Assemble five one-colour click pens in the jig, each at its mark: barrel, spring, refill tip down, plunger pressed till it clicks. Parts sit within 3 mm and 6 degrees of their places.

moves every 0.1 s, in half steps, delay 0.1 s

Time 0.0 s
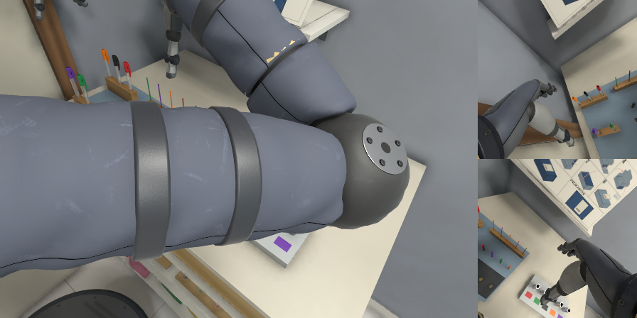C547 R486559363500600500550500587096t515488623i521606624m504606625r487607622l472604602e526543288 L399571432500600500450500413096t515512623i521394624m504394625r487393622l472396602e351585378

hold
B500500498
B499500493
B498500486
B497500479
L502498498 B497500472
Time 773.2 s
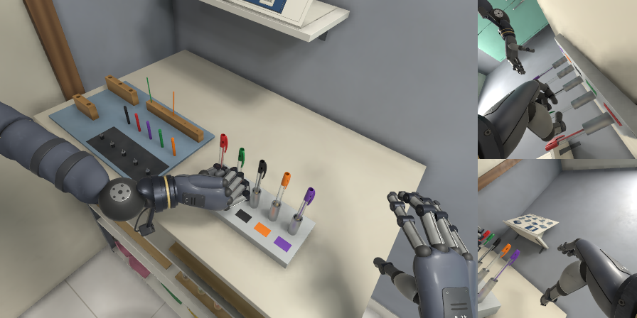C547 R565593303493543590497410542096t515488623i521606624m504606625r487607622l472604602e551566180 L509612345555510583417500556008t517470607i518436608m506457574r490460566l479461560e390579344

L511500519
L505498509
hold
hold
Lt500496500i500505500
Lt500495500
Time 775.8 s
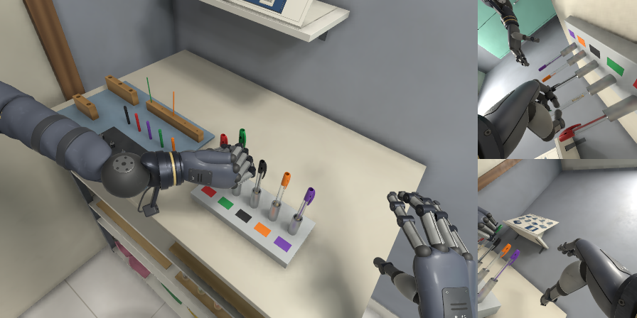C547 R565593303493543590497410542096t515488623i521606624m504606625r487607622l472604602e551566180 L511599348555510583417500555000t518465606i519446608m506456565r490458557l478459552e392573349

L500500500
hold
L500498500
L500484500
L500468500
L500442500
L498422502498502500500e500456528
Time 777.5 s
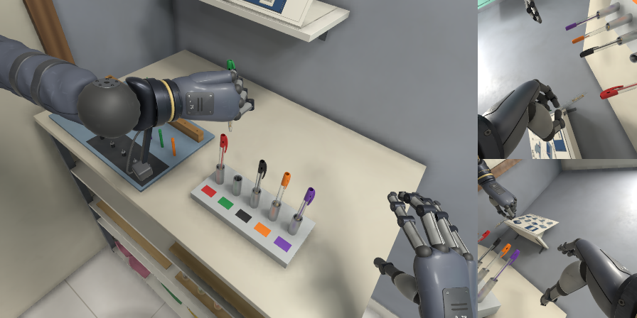C547 R565593303493543590497410542096t515488623i521606624m504606625r487607622l472604602e551566180 L503573359526531591404511524000t518465606i519446608m506456565r490458557l478458552e395561357

L479496533478470499500
L479494533480470499500
L477494536480468499500
L477494536478468499500
L477496536478470499500e515490504
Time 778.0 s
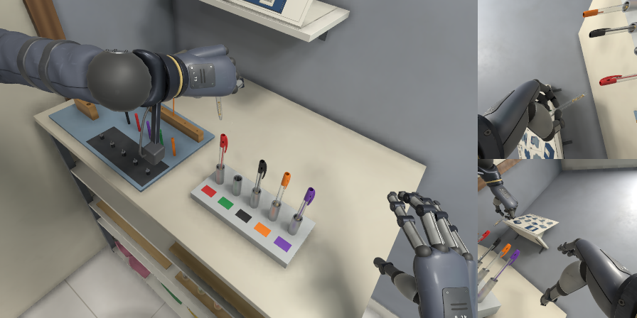C547 R565593303493543590497410542096t515488623i521606624m504606625r487607622l472604602e551566180 L496573368501550587401513493000t518465606i519446608m506456565r490458557l478458552e398561357

L477496536480470499500
L477496538480468499500
L477498538478468499500
L476498540478470499500
L474500540478470499500
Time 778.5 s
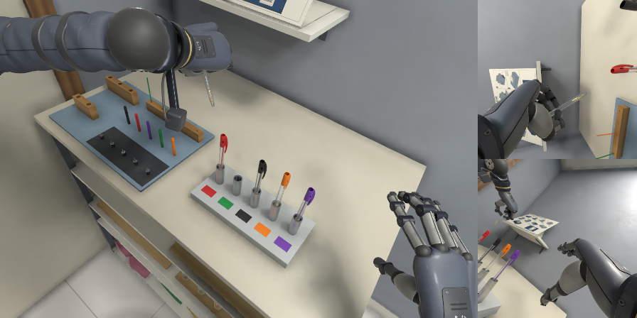C547 R565593303493543590497410542096t515488623i521606624m504606625r487607622l472604602e551566180 L489573378478566571408509463000t518465606i519446608m506456565r490458557l478458552e402560357

L472502543480470499500
L472502543480470499500
L472504543483470494500
L472506541488468488500
L469508539494468485500
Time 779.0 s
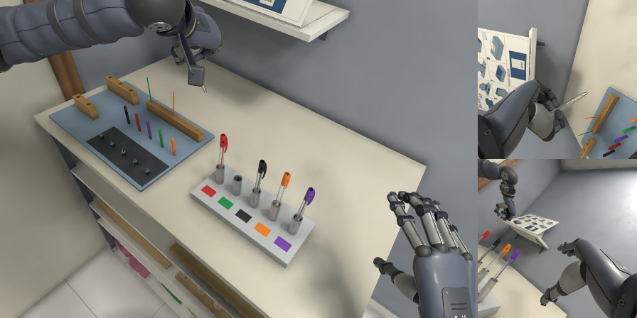C547 R565593303493543590497410542096t515488623i521606624m504606625r487607622l472604602e551566180 L481574388463579549422502438000t518465606i519446608m506456565r490458557l478458552e403559358

L469508539497470482500
L468510541499470482500e478504499
L468512541499470480500
L468512541499470480500
L468516541497470482500
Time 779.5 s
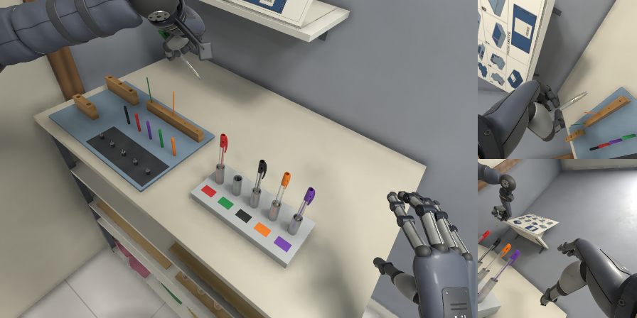C547 R565593303493543590497410542096t515488623i521606624m504606625r487607622l472604602e551566180 L472577399465588534446511417000t518465606i519446608m506456565r490458557l478458552e398561357

L466516543497470482500
L466516543499470480500
L466516543499470480500
L464516544497472482500
L464516544497472482500
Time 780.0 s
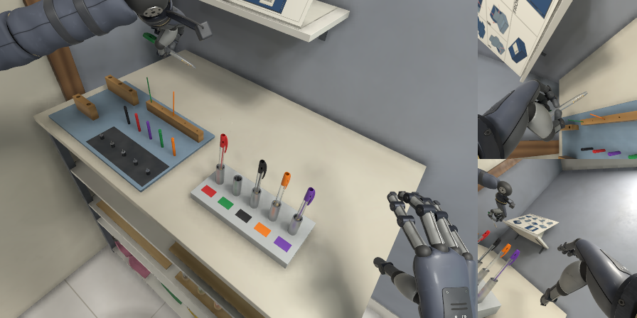C547 R565593303493543590497410542096t515488623i521606624m504606625r487607622l472604602e551566180 L464581410473593524471516406000t518465606i519446608m506456565r490458557l478458552e395563356

L466516541499470482500
L466516541499470480500e492502497
L466518541497470480500e492500499
L464516542497470482500
L466518541497470482500
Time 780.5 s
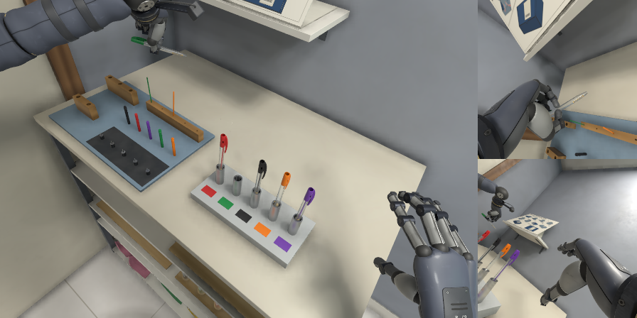C547 R565593303493543590497410542096t515488623i521606624m504606625r487607622l472604602e551566180 L455586421484598515501516401000t518465606i519446608m506456565r490458557l478458552e392564355

L466516541499472482500
L466516541499472482500
L466516541497470482500
L467518539497470480500
L471516535499472482500
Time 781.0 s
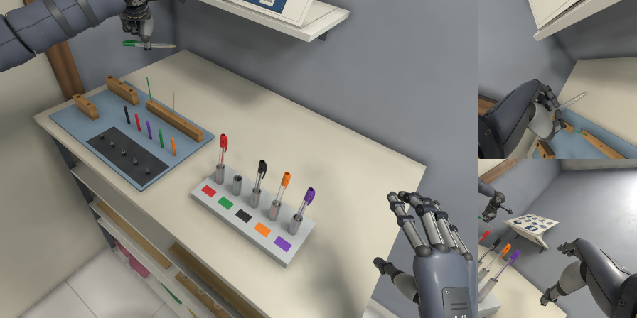C547 R565593303493543590497410542096t515488623i521606624m504606625r487607622l472604602e551566180 L446591433499600510533510406000t518465606i519446608m506456565r490458557l478458552e393565354

L472516530499472482500
L477516524497470482500
L481520521497472482500
L479546525498482488500
L476574530501492496500
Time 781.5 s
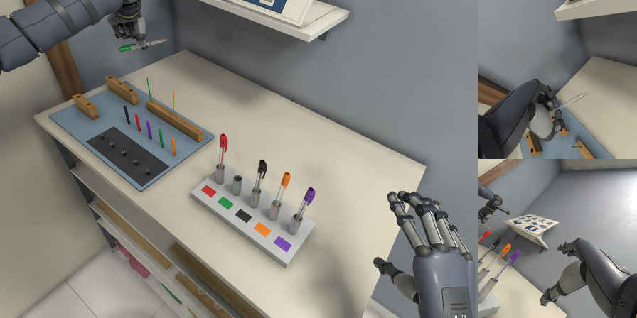C547 R565593303493543590497410542096t515488623i521606624m504606625r487607622l472604602e551566180 L440596440512599509555501416000t518465606i519446608m506456565r490458557l478458552e395565354

L483588521
L493584507e505516491
L498566500
L498542498500500500500
L500520498
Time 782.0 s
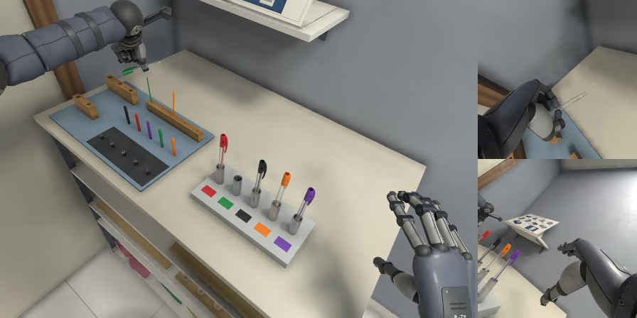C547 R565593303493543590497410543096t515488623i521606624m504606625r487607622l472604602e551566180 L437616444514599510558500418000t518465606i519446608m506456565r490458557l478458552e397569352

L500506500i500503499
hold
hold
L500504498503498495500t500496498i500504498
L499510496509498491500
